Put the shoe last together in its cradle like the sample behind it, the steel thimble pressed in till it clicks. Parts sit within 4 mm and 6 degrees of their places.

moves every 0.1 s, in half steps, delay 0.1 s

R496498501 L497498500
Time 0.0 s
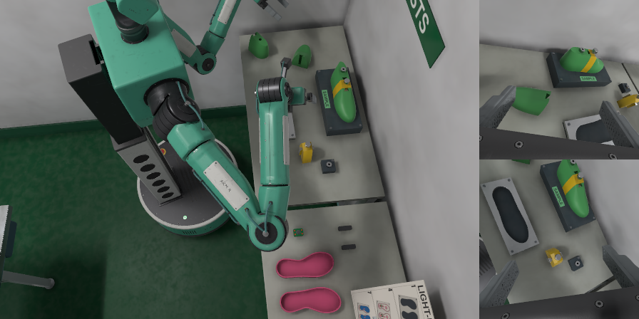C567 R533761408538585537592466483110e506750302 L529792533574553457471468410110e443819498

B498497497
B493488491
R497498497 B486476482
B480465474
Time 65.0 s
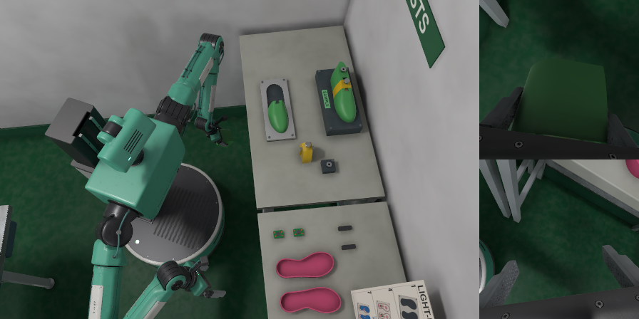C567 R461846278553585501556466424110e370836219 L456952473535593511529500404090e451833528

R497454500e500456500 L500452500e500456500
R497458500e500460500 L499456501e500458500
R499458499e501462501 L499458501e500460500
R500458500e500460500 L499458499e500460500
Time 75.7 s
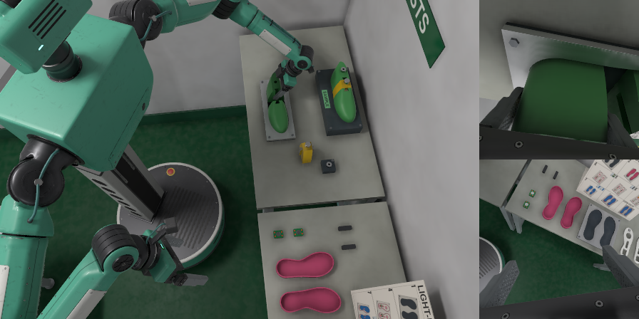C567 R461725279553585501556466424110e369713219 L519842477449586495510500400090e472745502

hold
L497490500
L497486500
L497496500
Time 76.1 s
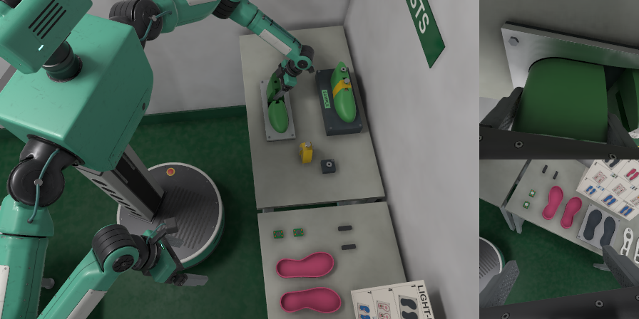C567 R462725278553585501556466424110e369713219 L519842476449586495509500400090e472744502

L499510499
L499516499
L500514500
L497506500499500499500
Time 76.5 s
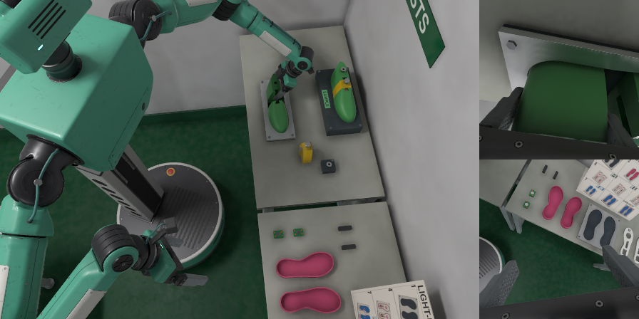C567 R461725278553585501556466424110e369713219 L519844476449586495509499400090e473746501

hold
hold
hold
L499494501
L499488501
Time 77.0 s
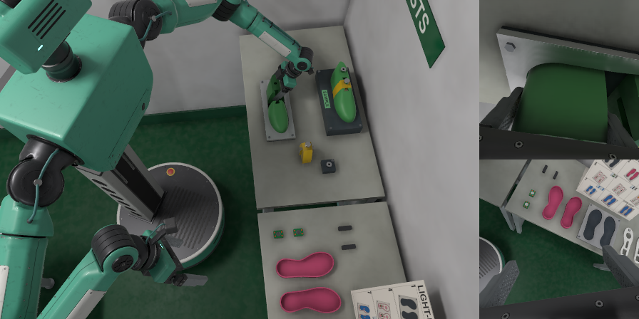C567 R461725278553585501556466424110e369713219 L519845476450586495509499400090e472746501

L499482501
L499482499
hold
L499492499
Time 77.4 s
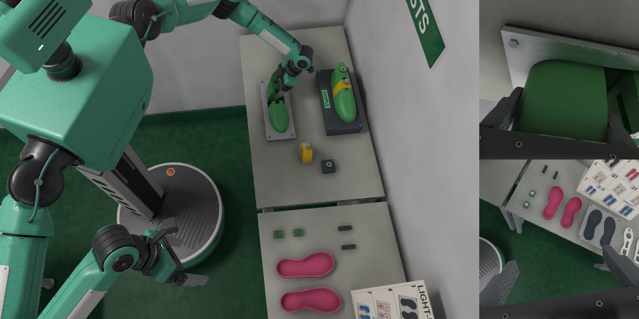C567 R461725279553585501556466424110e369713219 L519843477450586494510499400090e472745502

hold
hold
R497498500 L497492500
L496488499500500503500
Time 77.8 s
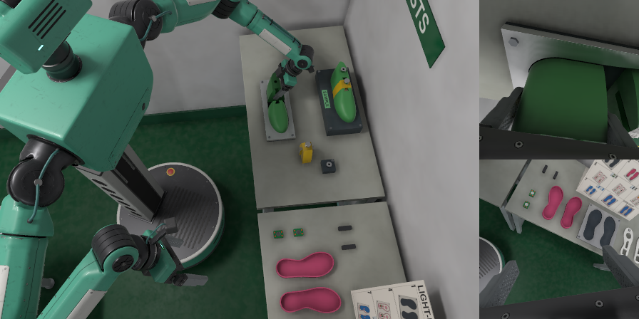C567 R462725278553585501556466424110e369713219 L519842476450586494510499400090e472744503

L497498500
L499510499
L499516499
L499514499
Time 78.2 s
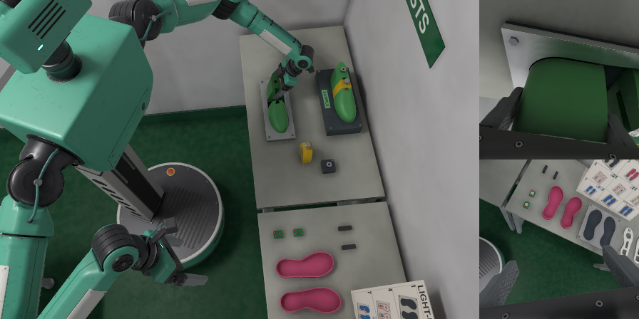C567 R461725279553585501556466424110e369713219 L519843476448586494510499400090e472745502

L499508501
hold
hold
hold
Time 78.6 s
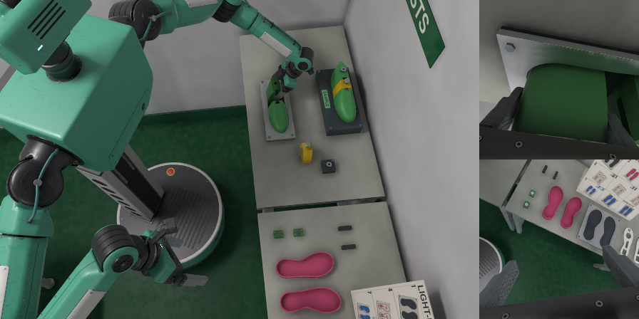C567 R461725278553585501556466424110e369713219 L519845476449586494510499400090e473746500

L497494500
L497488500
L499484501
L499484501
